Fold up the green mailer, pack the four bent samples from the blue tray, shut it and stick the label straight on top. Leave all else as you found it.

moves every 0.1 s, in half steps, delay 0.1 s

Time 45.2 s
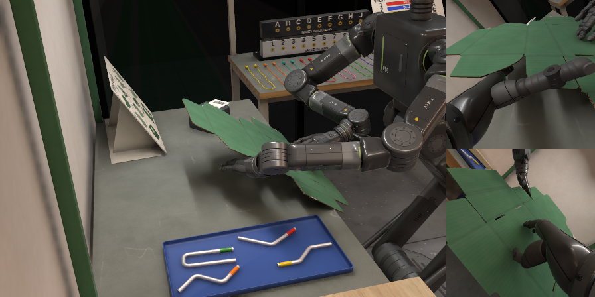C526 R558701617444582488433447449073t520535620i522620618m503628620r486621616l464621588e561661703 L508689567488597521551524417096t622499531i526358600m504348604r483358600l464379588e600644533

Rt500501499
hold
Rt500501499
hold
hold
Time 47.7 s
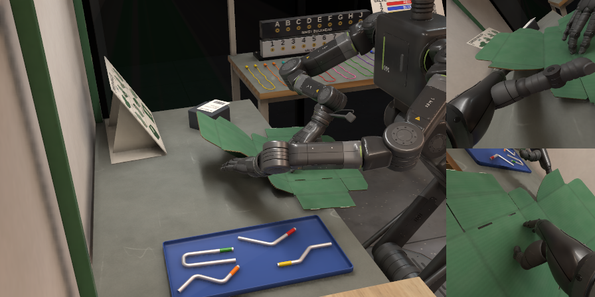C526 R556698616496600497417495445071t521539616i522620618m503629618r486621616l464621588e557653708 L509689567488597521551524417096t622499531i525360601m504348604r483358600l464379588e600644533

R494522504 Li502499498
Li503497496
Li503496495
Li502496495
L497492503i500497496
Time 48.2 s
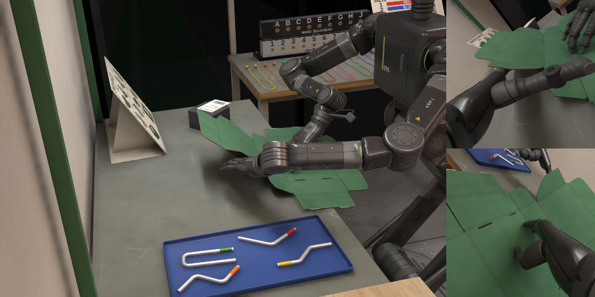C526 R556698616497600497417495445071t521539616i522620618m503629618r486621616l464621588e557653708 L509689567488597521551524417096t622499531i528359599m504348604r483358600l464379588e600644533

R494522504506500492500 L496468505498502499500i499498499
L498438508i497503504
L523422513496500500500i497504505
L553424513495500498500i498506506e544466447
L578432516493500497500i501503504
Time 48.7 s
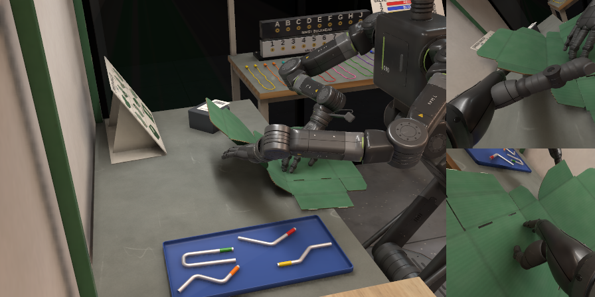C526 R556698616497600497417496445070t522540616i522620618m502630618r486621616l464621588e556652708 L512678569488597519550522417096t622499531i524361603m504348604r483358600l464379588e601641530

L588438520495500496500i503500500
L592450525495502496500i506495495
L596460526495502496500i507496496
L598476525495502496500i507497496
L601488524495502496500i505497495e571476464
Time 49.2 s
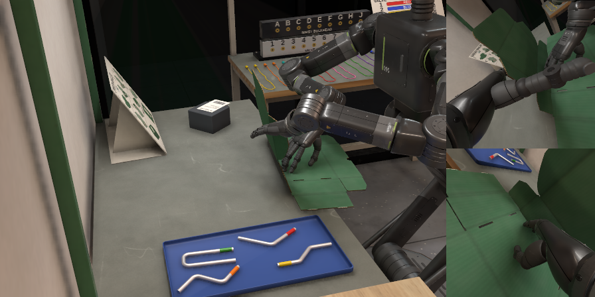C526 R556698616497600497417496445069t521540615i522620618m502630618r486621616l464621588e556653708 L534665573491599514551517416096t622499531i528361602m504348604r483358600l464379588e616634517

L602500527495502496500i502496495
Rl498501499 L599510528495502496500i500495494
Ri501502499l496501499 L589522526495502496500i497497497
Ri501504498l495501499 L576526522i497500500
Ri502505497l493501498 L560528519496502498500i499504505
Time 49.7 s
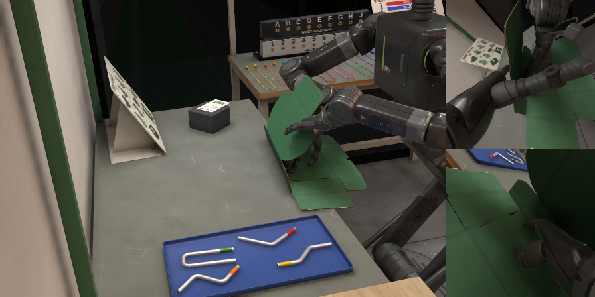C526 R556698616497600498417496445069t521542615i523621617m502631618r486621616l465620589e556653708 L558667578493599510552512415096t622499531i524356596m504348604r483358600l464379588e633629510

R494522504i500499500l492501497 L545526516i503506507
L525518512i508506507
Ri499497502l500503496 Li509508509
Ri499498501m500495503l503504496 L503508503497506497500i509510511
Ri499495503m499494503l504504495 L501508503i509510511
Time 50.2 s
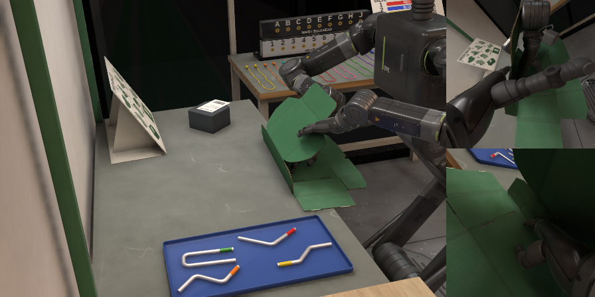C526 R556699616498600498417497444068t519544613i523621617m504632617r486621616l463619590e556652708 L566670581492599511553513416096t622499531i519357597m504348604r483358600l464379588e641628508

Ri498495503m499493503l504504495 Li509510511
Ri498495503 L499508497i509508509
Rm499494503l498503496 L492504464i510504504
L485496423i510499499
L478490393i510497496
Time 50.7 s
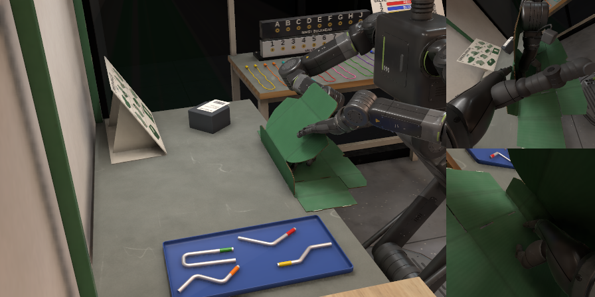C526 R556699616499600498417498444065t519544613i522618618m503629618r486621616l468620589e556652708 L565669577493599511552513416096t622499531i525358598m504348604r483358600l464379588e642628508

L475484387496502498500i510497495
Ri501503498l495503497 L470480392498498499500i505497495
R502522505i502505497 L469478395498494499500i498497496
Rl498501499 L463476397498488499500i490496495
Ri502505497l501498502 L463476404498484499500i490497496e494490499
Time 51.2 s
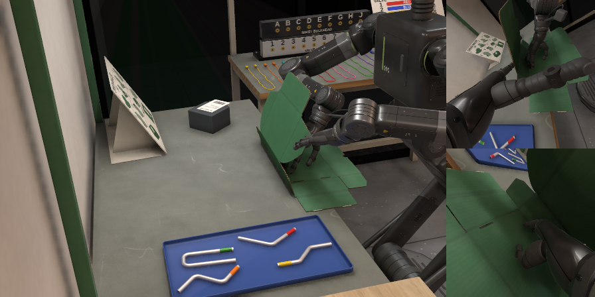C526 R556698616498600498417497444065t519544613i523620618m503629618r486621616l462623586e556652708 L560665551494599510554511416096t622499531i531354594m504348604r483358600l464379588e647624507

R500522504i501505497 L470480420497480501500i494502503
Ri499500500 L486488445497476501500i500504505
L507502481500470500500i503503504
L525510512502466501500i502503504
L538518528501464503500i501503504
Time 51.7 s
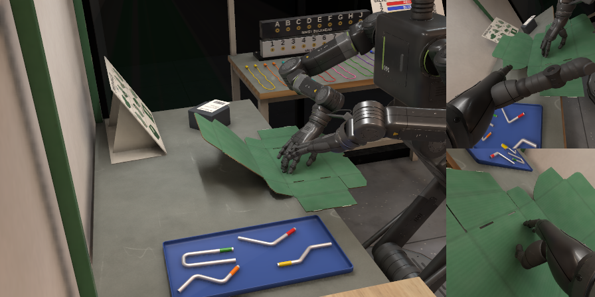C526 R555699616499600498417497444067t519544613i523622616m503629618r486621616l464621588e556652708 L556663537492599508570511429096t622499531i526356597m504348604r483358600l464379588e649621507

L538518533501462503500i500502502
L538518533501462503500i501500500
L534516531504466502500i501500500
L521510521504478502500i500501501
L507504510i500501500
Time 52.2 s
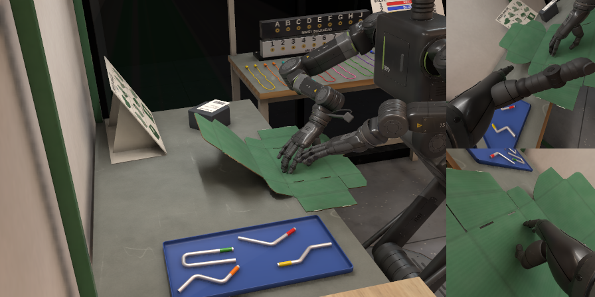C526 R556699616499600498417498444066t519544613i523621617m503629618r486621616l464621588e556652708 L566667544488599506587514453096t622499531i527358600m504348604r483358600l464379588e664613507

L497500503500498500500i499500500
L496500500
R500524504
Li500501501
R500522504
hold
L493502501
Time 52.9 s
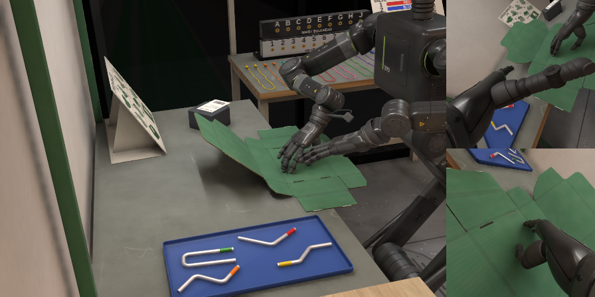C526 R556699616499600498417497444066t519544613i523621617m503630618r486621616l464621588e556652708 L566667544487599506588514455096t622499531i526360601m504348604r483358600l464379588e666612507

L491502500
hold
hold
hold
R492480503503498497500
